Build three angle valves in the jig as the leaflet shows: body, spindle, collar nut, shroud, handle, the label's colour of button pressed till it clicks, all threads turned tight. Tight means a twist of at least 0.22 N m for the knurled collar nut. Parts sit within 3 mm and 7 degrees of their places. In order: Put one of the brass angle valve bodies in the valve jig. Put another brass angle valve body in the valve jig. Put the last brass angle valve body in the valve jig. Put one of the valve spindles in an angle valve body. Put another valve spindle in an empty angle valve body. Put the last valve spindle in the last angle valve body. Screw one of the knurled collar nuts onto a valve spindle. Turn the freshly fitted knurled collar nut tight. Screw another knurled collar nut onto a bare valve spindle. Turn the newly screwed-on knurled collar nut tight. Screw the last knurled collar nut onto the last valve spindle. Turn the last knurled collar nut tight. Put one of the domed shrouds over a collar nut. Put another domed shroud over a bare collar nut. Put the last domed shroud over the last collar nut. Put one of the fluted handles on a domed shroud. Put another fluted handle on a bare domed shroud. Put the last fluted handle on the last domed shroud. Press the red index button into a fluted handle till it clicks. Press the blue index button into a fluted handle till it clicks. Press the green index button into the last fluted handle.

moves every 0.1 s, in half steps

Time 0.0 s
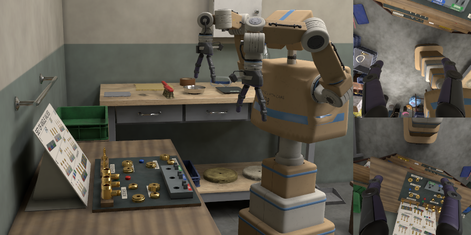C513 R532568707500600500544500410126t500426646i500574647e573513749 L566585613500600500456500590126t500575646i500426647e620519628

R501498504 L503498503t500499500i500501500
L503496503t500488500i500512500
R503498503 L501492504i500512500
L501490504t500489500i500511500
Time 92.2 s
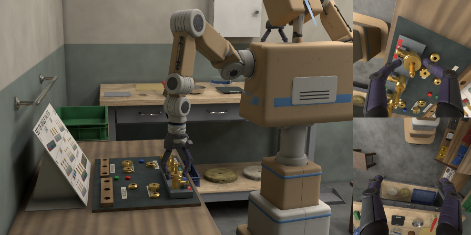C513 R619543778500600500405500470126t500426646i500574647e656488731 L503635596500600500423500436046t500532646i500469647e512510613

L503498499500390500500
L503496499500392500500
L502496501500392500500
L502498501500388500500e506502495
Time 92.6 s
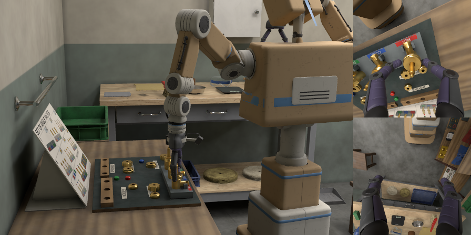C513 R619543778500600500405500470126t500426646i500574647e656488731 L503634596500600500493500400046t500532646i500469647e517510610

L503498499502390501500
L503498499502392501500e498502499
L503496499500390500500e492502504
L503498499501388498500
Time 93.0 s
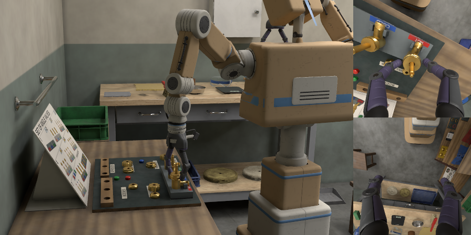C513 R619543778500600500405500470126t500426646i500574647e656488731 L503635596500600500566500425046t500532646i500469647e517510610

L502498501502390501500e497502501
L503496499500388500500
L503496499500388500500e492500504
L501498498500390500500
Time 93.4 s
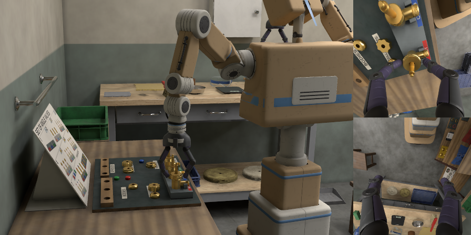C513 R619543778500600500405500470126t500426646i500574647e656488731 L503634596500600500600500497046t500532646i500469647e517510610

L503498499500394500500t500495500i500505500
L503498499500412500500
L503496499500436500500t500495500i500505500
L503496499500464500500t500494499i500509498
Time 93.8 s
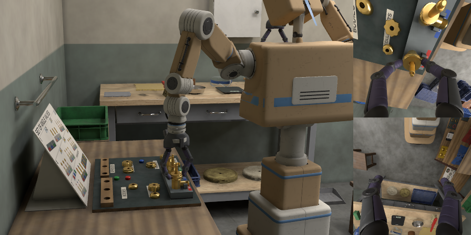C513 R619543778500600500405500470126t500426646i500574647e656488731 L503634596500600500585500552039t500528646i500472647e520511608

Lt500487496i500521493
Lt500481493i500529489
Lt500484494i500525491
L502498501500504500500t500485495i500523492
